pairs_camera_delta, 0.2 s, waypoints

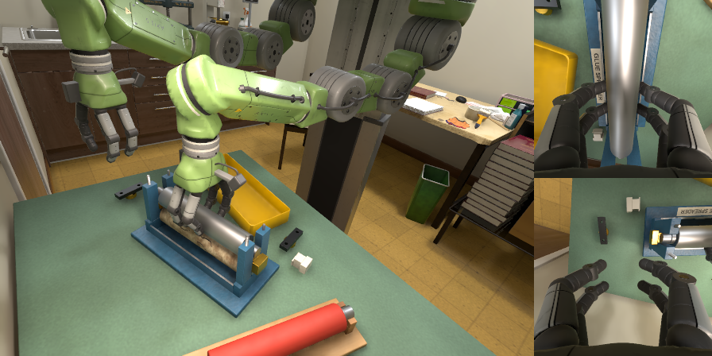R -314 -62 567, -11 83 54, 81 39 -43, 45, tips 19 -30 146, 18 30 146, -18 30 146, -18 -30 146. L -125 79 551, -11 83 55, -57 40 -72, 36, tips 18 25 146, 18 -27 146, -18 -27 146, -18 26 146. Base. Camera 1336, 11 -83 -54

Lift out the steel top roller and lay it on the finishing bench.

R: position x=+0 y=+0 z=+0 rotation rx=+0.1 ry=-0.4 rz=-0.4 grip=-1 thumb thumb_x=+0 thumb_y=+0 thumb_z=+0 index index_x=+0 index_y=+0 index_z=+0 middle middle_x=+0 middle_y=+0 middle_z=+0 ring ring_x=+0 ring_y=+0 ring_z=+0 | L: position x=+5 y=-40 z=-26 rotation rx=-0.1 ry=-0.2 rz=+0.2 grip=-14 thumb thumb_x=+1 thumb_y=-34 thumb_z=-17 index index_x=+0 index_y=+48 index_z=-27 middle middle_x=+0 middle_y=+47 middle_z=-26 ring ring_x=+0 ring_y=-47 ring_z=-27 | base forward=+0 left=+0 turn_left=+0.0
